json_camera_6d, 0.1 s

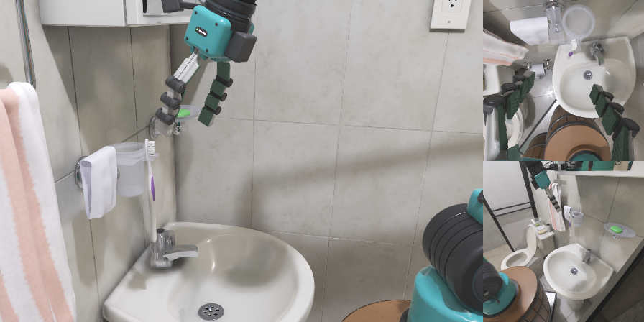R -79 -59 621, -37 82 44, 51 -21 83, 88. Camera 1288, 1 -94 -33
{"arm": {"position": [-0.079, -0.059, 0.621], "rotation": [-0.775, -0.535, 0.336, 0.509, -0.214, 0.834], "gripper": 0.088}}

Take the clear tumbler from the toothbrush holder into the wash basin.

{"arm": {"position": [-0.099, -0.057, 0.645], "rotation": [-0.778, -0.596, 0.200, 0.411, -0.241, 0.879], "gripper": 0.083}}
